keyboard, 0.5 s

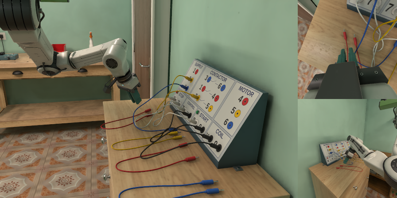R -51 371 1040, 35 87 35, 71 0 -70, 13. Base. Camera 451, 0 33 94, 100 -1 0

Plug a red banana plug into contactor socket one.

> d26 f43 w8 z7
